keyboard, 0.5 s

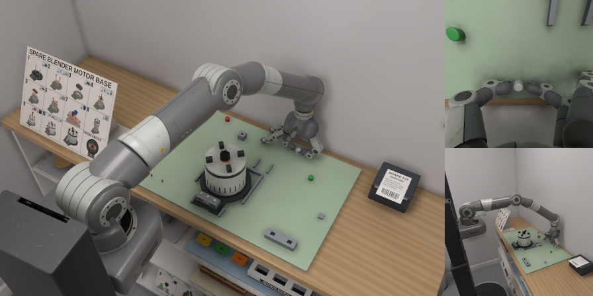R 238 1182 1089, 0 100 1, -81 0 58, 25, tips 0 -25 158, 30 122 160, 0 23 160, -30 123 158. Base. Camera 1197, -2 73 68, 100 2 0

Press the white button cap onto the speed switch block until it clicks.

> x13 thumb 0 7 1 middle 0 -8 1
